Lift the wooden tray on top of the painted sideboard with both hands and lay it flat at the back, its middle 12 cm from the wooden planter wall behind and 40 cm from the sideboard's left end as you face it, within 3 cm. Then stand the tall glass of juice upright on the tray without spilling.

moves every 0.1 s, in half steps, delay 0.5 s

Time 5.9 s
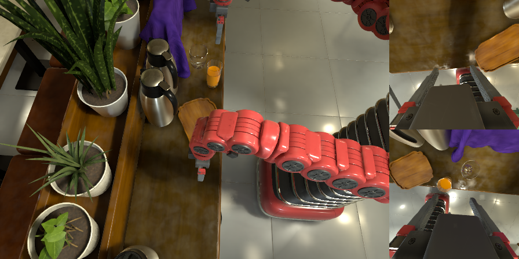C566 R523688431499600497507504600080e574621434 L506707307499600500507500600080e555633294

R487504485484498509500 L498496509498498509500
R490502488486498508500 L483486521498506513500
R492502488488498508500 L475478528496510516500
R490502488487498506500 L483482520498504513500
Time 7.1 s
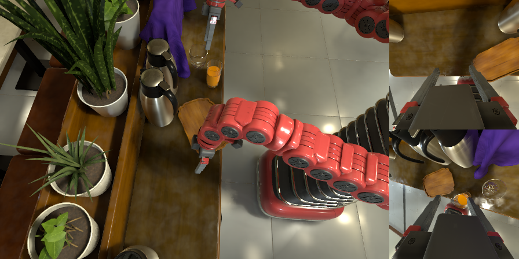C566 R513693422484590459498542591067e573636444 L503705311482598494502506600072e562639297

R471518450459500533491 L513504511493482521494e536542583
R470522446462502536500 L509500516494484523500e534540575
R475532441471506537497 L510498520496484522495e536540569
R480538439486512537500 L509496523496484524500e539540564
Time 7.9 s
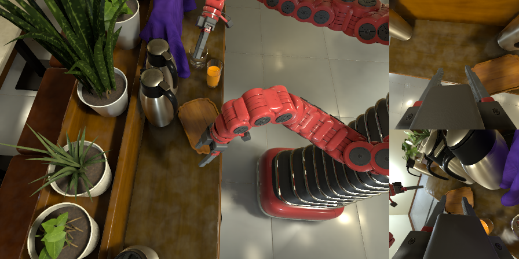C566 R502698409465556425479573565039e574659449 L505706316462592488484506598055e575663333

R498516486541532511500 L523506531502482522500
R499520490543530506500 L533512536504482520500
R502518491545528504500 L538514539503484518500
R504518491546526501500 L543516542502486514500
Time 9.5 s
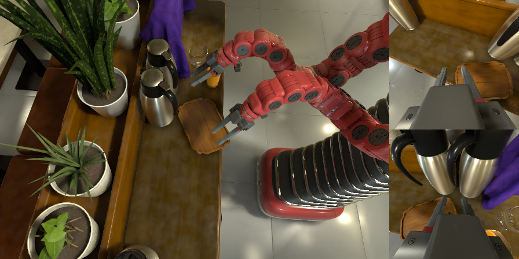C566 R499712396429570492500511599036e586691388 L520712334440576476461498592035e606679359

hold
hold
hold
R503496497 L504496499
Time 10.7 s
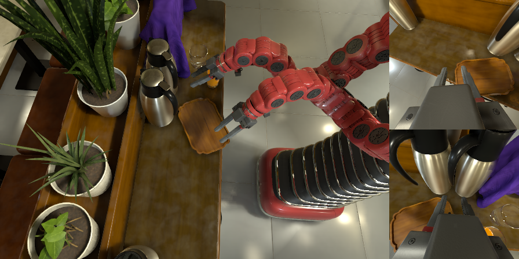C566 R499712395429571504505500600036e587692383 L522712336440576476463500593035e608680360

R502556499e500554500 L501556498e497556497
R502564499e502562501 L501564498e499562496
R502564499e500562500 L502564499e499562496
R502560499e500562500 L502562499e498562499
R502560499e498562501 L502560499e498562499
R502558499e498560501 L502558499e496562499
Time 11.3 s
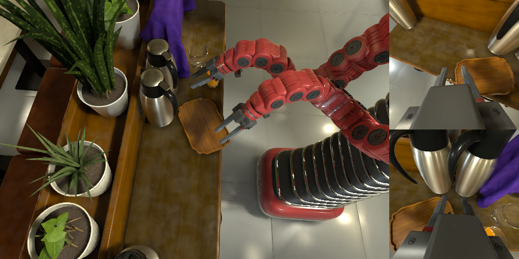C566 R499715395429571504505500600036e587694382 L523715336440577476463500593035e609682360

R502556499e498560501 L502556499e496560499
R502556499e498560501 L502556499e496560499
R502558499e498560501 L502556499e496562499
R502554499e496558501 L501552498e494558500
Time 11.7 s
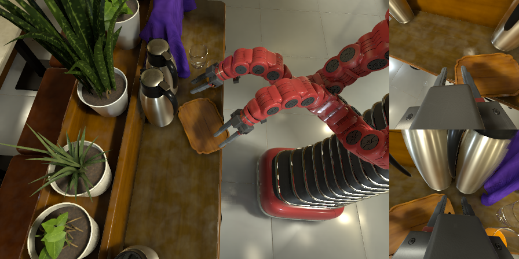C566 R499725395429571504505500600036e587704382 L522725336440577476463500593035e609691360

R502542499e494550502 L502540499e492550500
L502524499
hold
hold
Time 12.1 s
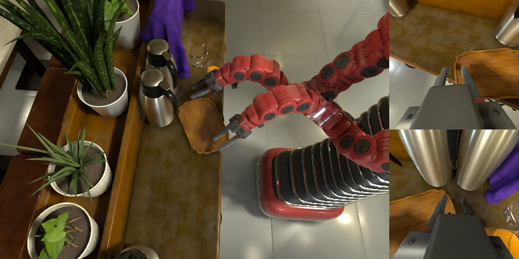C566 R499734395429571504505500600036e587713382 L522735336440577476463500593035e609701360

hold
hold
hold
hold
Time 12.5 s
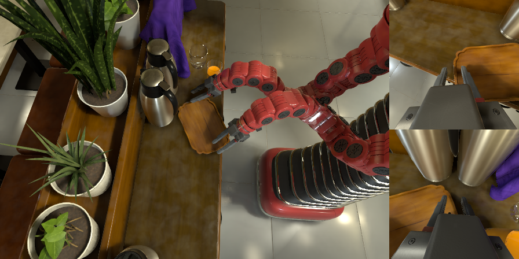C566 R499742395429571504505500600036e587721382 L522742336440576476463500593035e608709360

Re498506515
Re498508528
R501498498e498510536
Re498508536
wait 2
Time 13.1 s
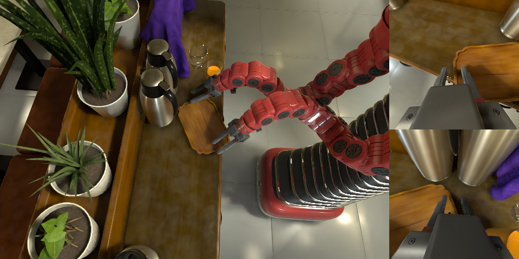C566 R499742395429571504505500600036e587722382 L522742336440576476463500593035e608709360

hold
hold
hold
R502502499 L499504498
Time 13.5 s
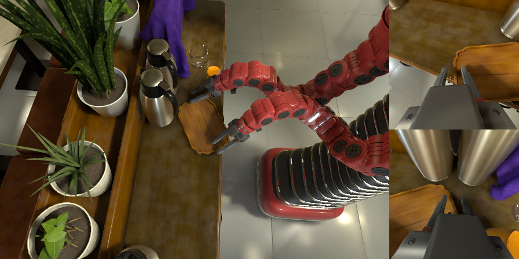C566 R499742395429571504505500600036e587723387 L522742336440576476463500593035e608709360

R500510500 L498510499
R500518500500502500500 L497520497502500499500
R500526500 L498528499
R502528499 L499530498
R502528499 L499528498
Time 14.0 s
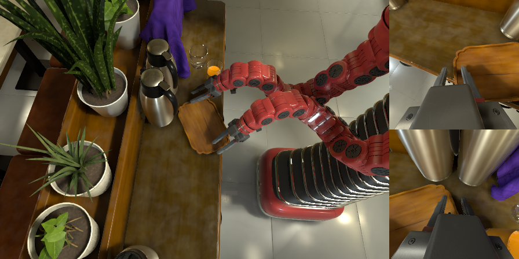C566 R499742395429571504505500600036e586723388 L522742336440576476463500593035e608709360

R502524499 L500522500
R502518499 L500518500
R502512499 L502512499
R502506499 L501508498
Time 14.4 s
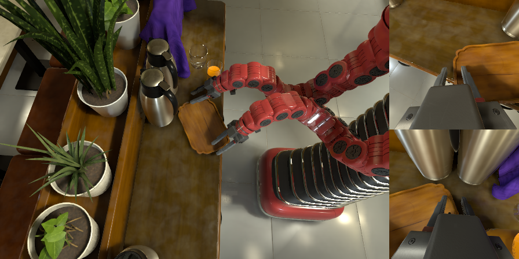C566 R499745395429571504506500600036e587725388 L522745336441577476463500593035e608711360

R503504495500496500500 L505506494
R504504491500490500496 L505506490499500498497
R508502483500478500500 L510506483
R511502474500468500494 L513506473
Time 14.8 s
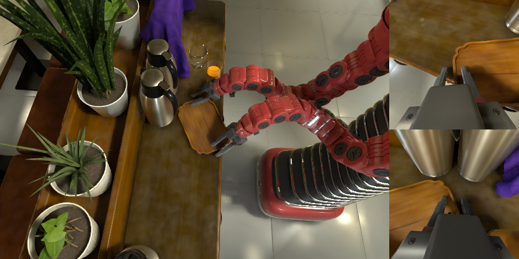C566 R499749395430571504506500600036e588727388 L522749336440577476463500593035e609713359

R514502469502460499500 L515506466498500499495
R514502463501456498497 L516506462498500499494
R516502462501454498500 L517506460
R516504462499456498500 L516506462
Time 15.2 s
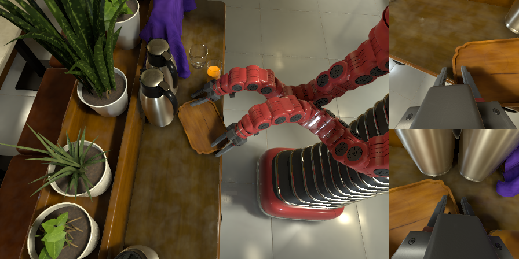C566 R499750395429570503505500600036e589728389 L522750336440576477463499593035e609714358

R514504469500462500500 L514506469499498496500
R512504476500472500500 L510506476
L508506483
L504506486
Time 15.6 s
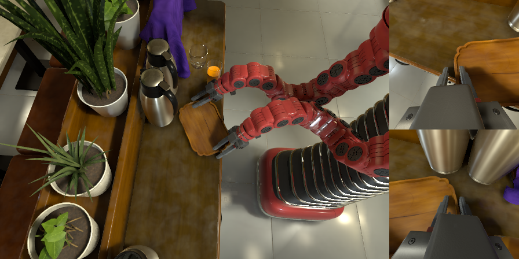C566 R500750391429570491487500599027e590728392 L523750332439576477464499593027e611714357

R502504493501496498500
R503504495501498498473 L502506491498498499473
hold
hold
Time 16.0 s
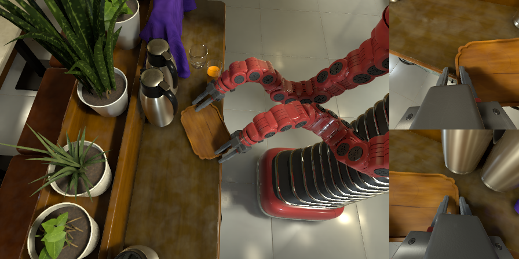C566 R502750386433570477467500594027e589728396 L525750328439576478464498593027e611714356

L501508496499500496500
hold
hold
hold
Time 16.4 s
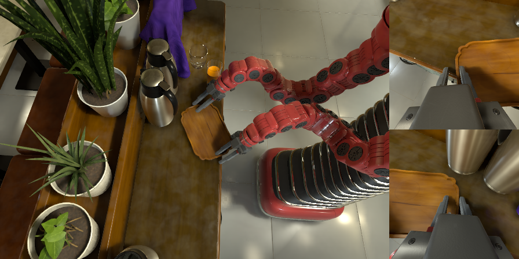C566 R502750386434570474464500593027e589727397 L525750328439576477464498593027e611714356

hold
R501498496 L502502491
R501490496 L502494491
R501476496 L502478491
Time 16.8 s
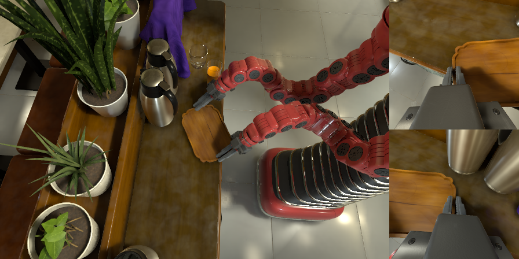C566 R503750386434570474464500593009e589727397 L525749327439576477463499593008e611714356

R499460498 L502462493
R502450501 L505452496
R503452503 L506454498
R503466503 L504468499498500501500
R501480502
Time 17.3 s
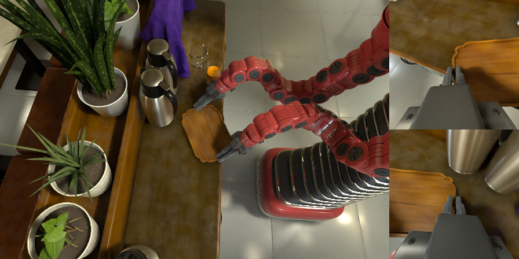C566 R503750385434571474464501593009e589727397 L525749327440577477463499593008e611714356

hold
hold
hold
hold
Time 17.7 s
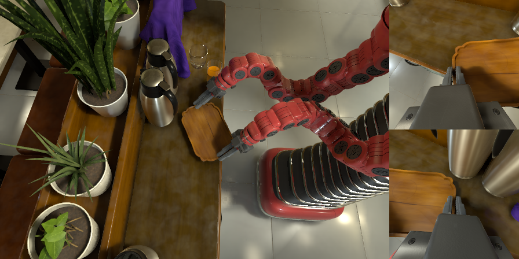C566 R503743385434571474464501593009e587724397 L525743327440577477463499593008e609711357

R497498497502502501500 L493498492498502499500
R495498491502506501500 L482498480498508499500
R493498481502516501500 L461498465498516499500
R494500473502526499500 L442498452498526501500
R499500467502536499500 L423498441498536501500
R503498460502544499500 L409496437499544502500e405504402
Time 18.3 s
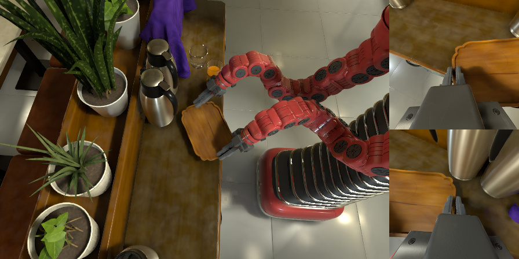C566 R502742385434571474464501593009e586722397 L525742327440577477463499593008e609710357

R505498453502548501500 L398496434499548502500e395510381
R501496446502548501500 L393496431499550502500
R483496432502540501500 L390498423499544502500
R462496417501530502500 L392498415501534502500
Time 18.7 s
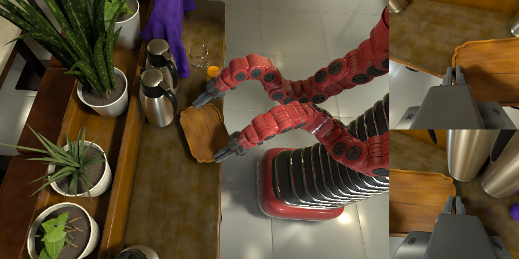C566 R501742383433571478470501595009e586723393 L520742323439577481469499595008e604709354

R437496406500520500500 L395498403
R423500399502510499500 L402496397
R419498401 L410498399499504502500
R421498406 L416498404
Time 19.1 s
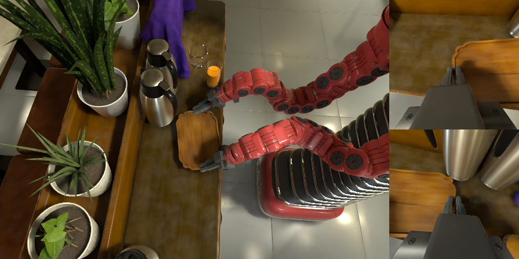C566 R501742376430571495494501600009e588724380 L505742314437577495492500600008e589710338

R428496415 L427500413
R435500425 L435502421
R446508436 L448510434501500502500
R458518450 L460520447
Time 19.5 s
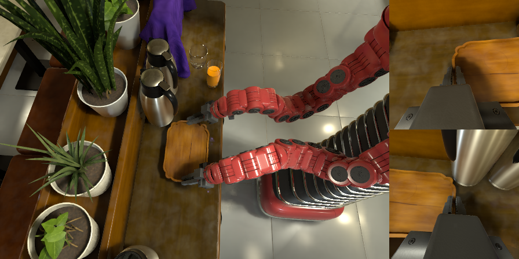C566 R493742363430571505508501600009e583719367 L489743301437577505507499600008e574708315

R474530468500498500500 L473526464
R486532481 L488534479
R494528493 L495526489
R500524500 L499520496
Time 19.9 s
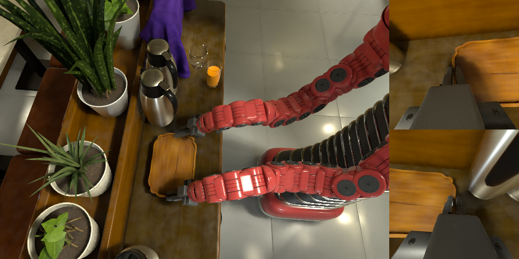C566 R481743350430571506509500600009e574711358 L476743288436577505508500600008e566704295

hold
hold
L502500499
hold
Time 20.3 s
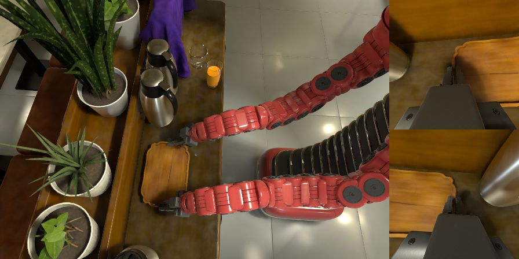C566 R475746343430571506508500600009e570708355 L470747280436577506507499600008e563702285

hold
hold
L502496501500500500500
hold
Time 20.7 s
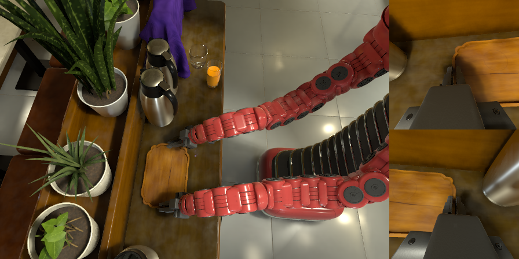C566 R475749342429571505508501600009e570709355 L470750280436577506508499600008e563703284

hold
hold
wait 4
R501498504502500501522 L502496501500500500522
hold
